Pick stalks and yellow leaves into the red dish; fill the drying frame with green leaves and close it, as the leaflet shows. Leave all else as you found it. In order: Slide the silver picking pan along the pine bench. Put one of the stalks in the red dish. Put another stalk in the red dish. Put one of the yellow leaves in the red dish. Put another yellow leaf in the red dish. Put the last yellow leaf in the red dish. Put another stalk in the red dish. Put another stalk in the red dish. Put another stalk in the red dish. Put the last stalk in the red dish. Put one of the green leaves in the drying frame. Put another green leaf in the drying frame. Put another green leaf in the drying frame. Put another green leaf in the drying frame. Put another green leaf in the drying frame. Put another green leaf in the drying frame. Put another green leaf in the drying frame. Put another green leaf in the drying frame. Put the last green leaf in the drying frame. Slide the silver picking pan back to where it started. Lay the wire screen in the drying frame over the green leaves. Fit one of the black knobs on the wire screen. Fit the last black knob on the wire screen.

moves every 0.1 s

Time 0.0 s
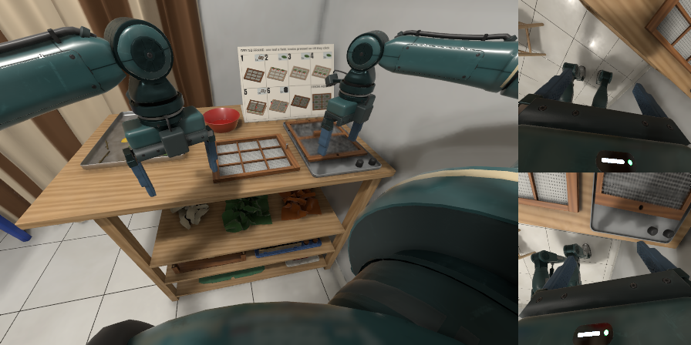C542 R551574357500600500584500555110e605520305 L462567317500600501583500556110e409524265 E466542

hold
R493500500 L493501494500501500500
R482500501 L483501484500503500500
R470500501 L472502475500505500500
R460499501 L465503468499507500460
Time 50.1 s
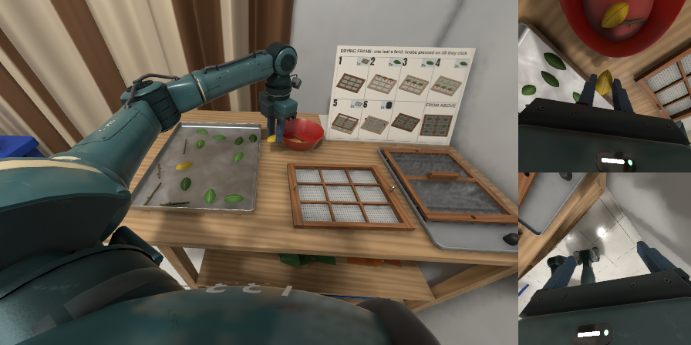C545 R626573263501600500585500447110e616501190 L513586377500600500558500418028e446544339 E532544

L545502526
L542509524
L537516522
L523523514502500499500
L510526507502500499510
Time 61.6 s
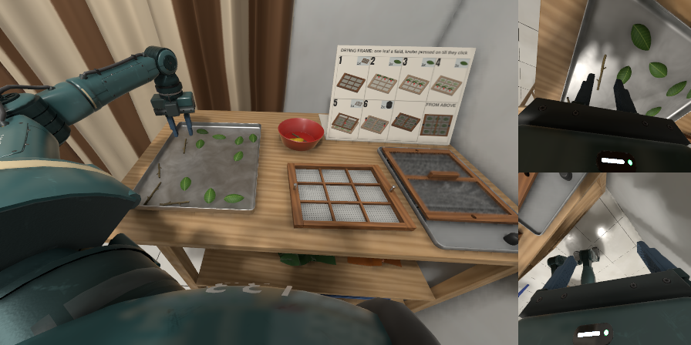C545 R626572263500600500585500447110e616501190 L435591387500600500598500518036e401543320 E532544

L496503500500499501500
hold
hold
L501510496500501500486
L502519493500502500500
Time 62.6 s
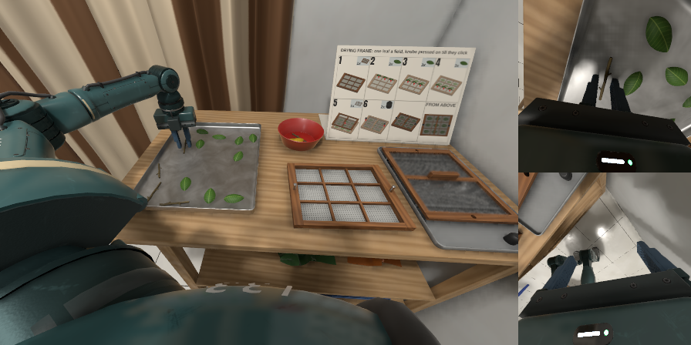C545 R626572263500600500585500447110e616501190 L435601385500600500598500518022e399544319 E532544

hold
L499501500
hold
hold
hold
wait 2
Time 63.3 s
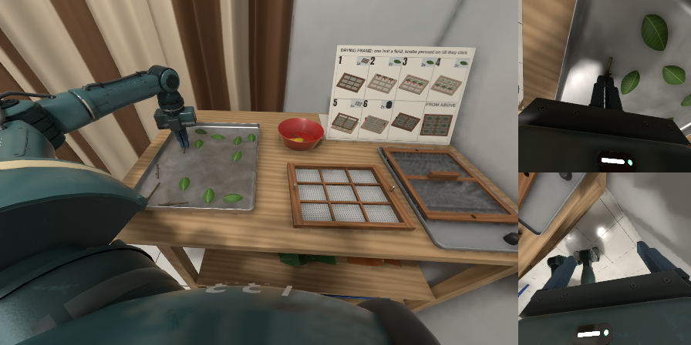C545 R626572263500600500585500447110e616501190 L435601385500600500598500518004e399544319 E532544

L500487500500500500500
L504472501
L520465503501500499500
L536469504502500499500
L547481505502500499500
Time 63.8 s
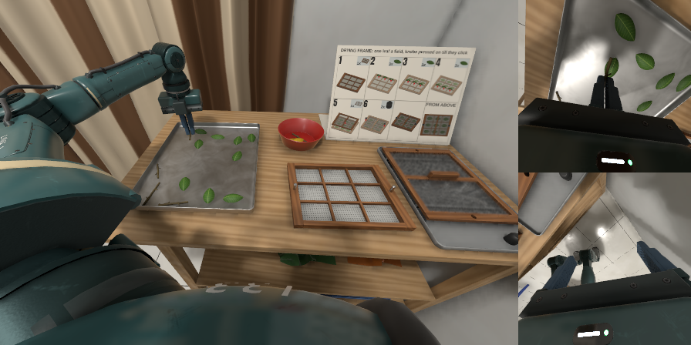C545 R626572263500600500585500447110e616501190 L443588386501600502598499518004e402543322 E532544

L552493506503500498500e525501519
L555499506503500498500e527502518
L556500506503500498500e530502518
L556500506503500497500e531502517
L555500507504500497500
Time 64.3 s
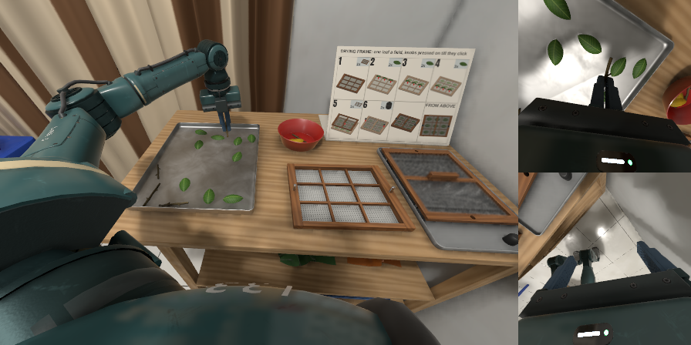C545 R626573263500600500585500447110e616501190 L475587389505600507598494518004e418545332 E532544

L554500507504500498500
L554500506504500498500
L554500506504500498500
L555500506504501497500
L555500506504501497500
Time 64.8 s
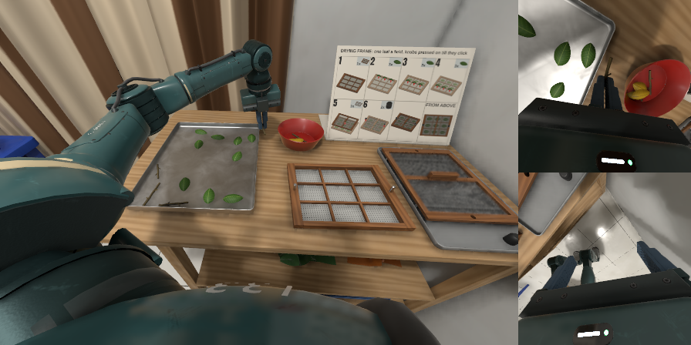C545 R626573263501600500585500447110e616501190 L505587392509599514598489517004e439546338 E532544

L555499506504500498500
L555499507503500498500e548494501
L554501507503500498500
L550509506503500498500
L544519505503500498500
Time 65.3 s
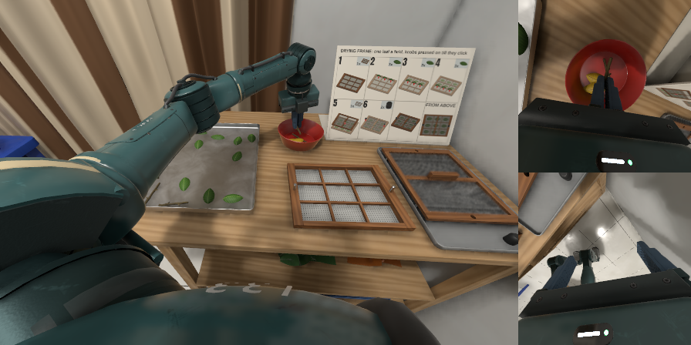C545 R626573263501600500585500447110e616501190 L533589395512598518598485516004e466544338 E532544

L528526504
L513528502502500500516
L503519501
hold
L500500500500500499500
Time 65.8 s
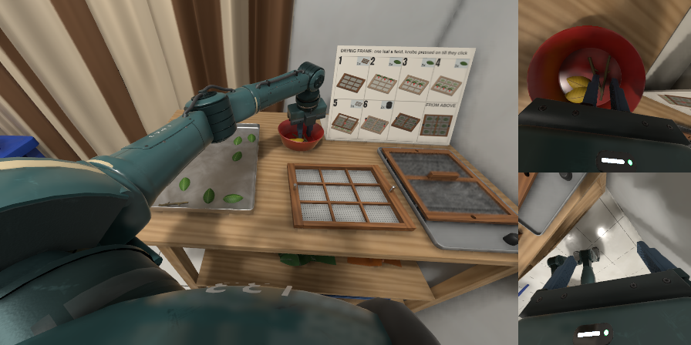C545 R626573263500600500585500447110e616501190 L539598396512597520597484516020e475548336 E532544

hold
hold
hold
L498487499500501501500
L494475496500503501500
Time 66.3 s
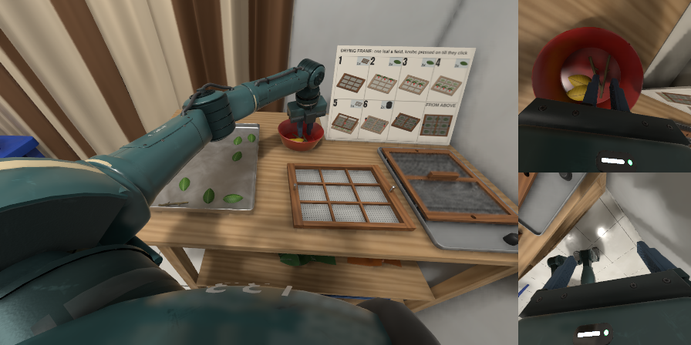C545 R626573263500600500585500447110e616501190 L538594396513597520598484515020e474547336 E532544

L481474486500508502500
L467483476500512503514e451496511
L459491471499515504500
L458496468499517505500
L458500468499519505500
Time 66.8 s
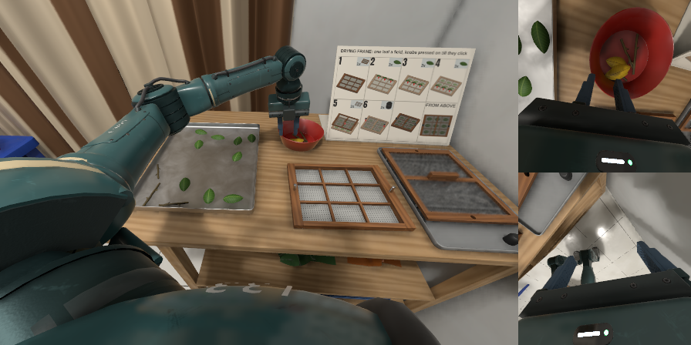C545 R626573263500600500585500447110e616501190 L520587382511598518599491489034e450546340 E532544

L457501468498521505500
L457501468498522506500
L457501468498523506500
L457501468498524506500e457494487
L457501468497525505500
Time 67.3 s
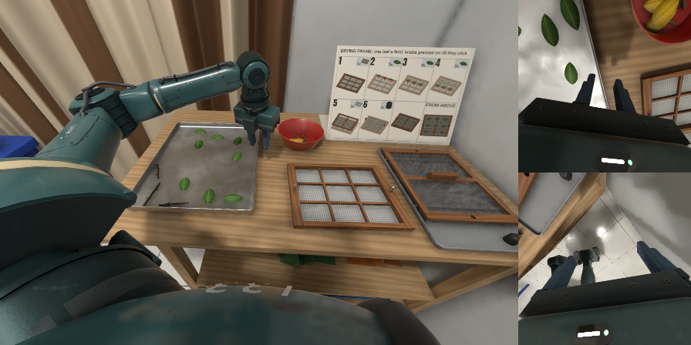C545 R626573263500600500585500447110e616501190 L497587365507599513586500450034e425546335 E532544

L457500467497525505500
L457500468497525505500
L456500468497525504500
L457501468497524504500
L457501468497524504500
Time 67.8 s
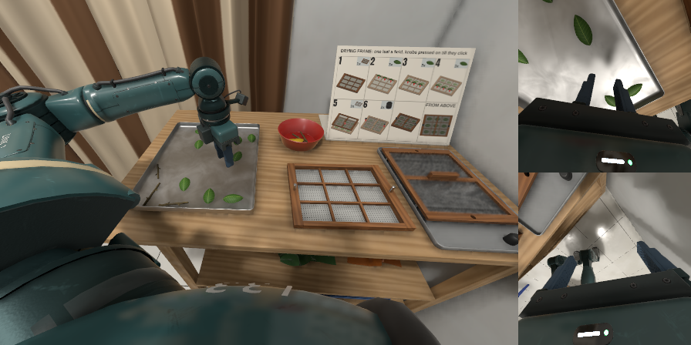C545 R626573263500600500585500447110e616501190 L476587350504600507559503419034e403543322 E532544

L458500469497523503500
L457500468497521502500
L457501468497519502500
L459503469497517502500
L462505472497515502500
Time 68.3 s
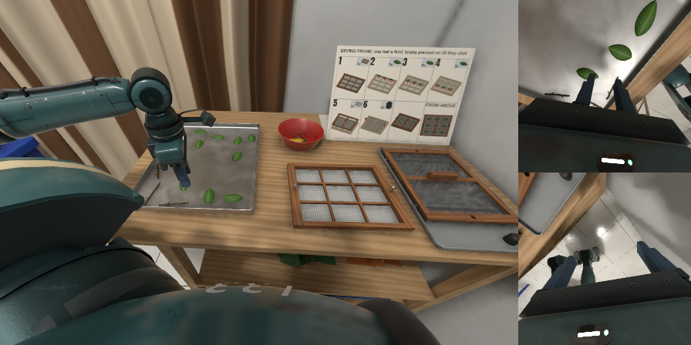C545 R626573263500600500585500447110e616501190 L451588332501600501522501402034e384537300 E532544

L470510478498511501500e483491462
L480514485499506500500e490496473
L490510493499503500500
L497503498
hold
hold
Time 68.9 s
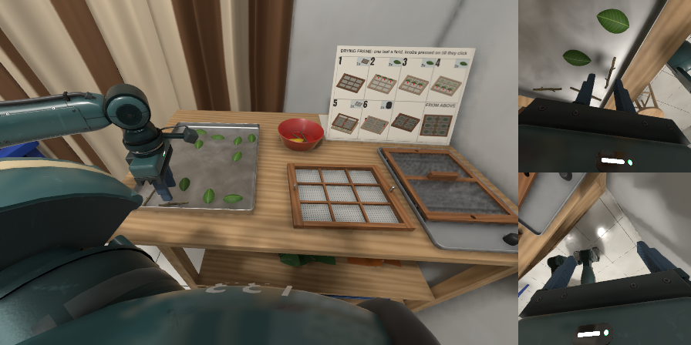C545 R626573263500600500585500447110e616501190 L443592326500600500513500401034e379534287 E532544

L501509497500500500482
L502519494500501500500
L502521495
L501517498
L500510500
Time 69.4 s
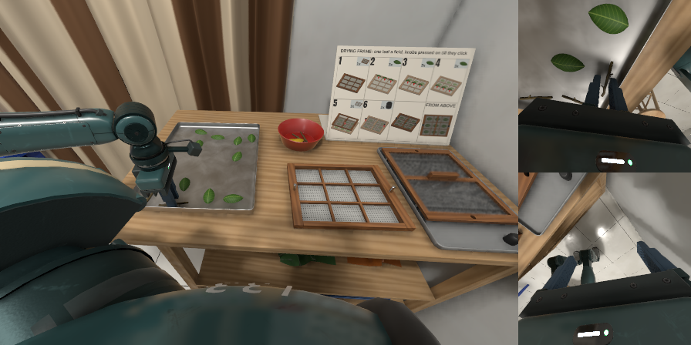C545 R626573263500600500585500447110e616501190 L444600325500600500512500401016e379534288 E532544

hold
hold
L500500500500500500484
hold
hold
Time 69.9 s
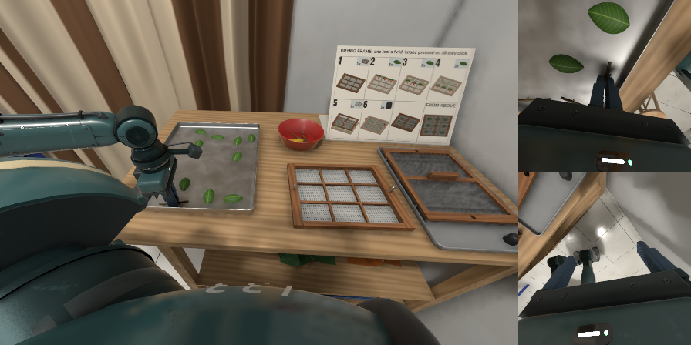C545 R626573263500600500585500447110e616501190 L444601325500600500512500401005e379533288 E532544

hold
hold
hold
L501486501501501500500
L504472504
L514467513501500500500
